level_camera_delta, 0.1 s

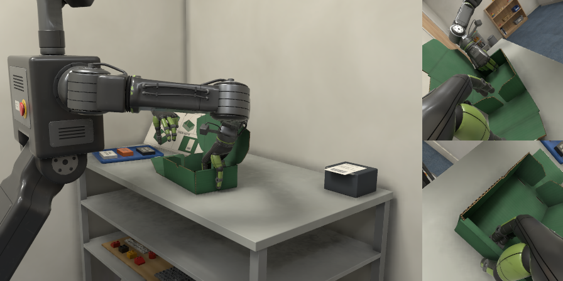R 15 419 1343, 13 96 -24, -63 27 73, 10, tips 18 34 124, 23 60 125, 7 57 123, -10 43 56, -22 42 51. L -170 332 1622, 16 96 -24, -51 28 81, 87, tips 15 3 125, 23 -98 126, 6 -101 125, -10 -40 65, -21 -39 59. Base. Camera 442, 0 20 98, 100 0 0

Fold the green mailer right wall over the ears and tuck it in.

R499498500501500500506t500494500i500506500m500506501r500500501l501500501 L499505503499501500499t500497500i500501500m500502500r500500500l500500500 B500500500
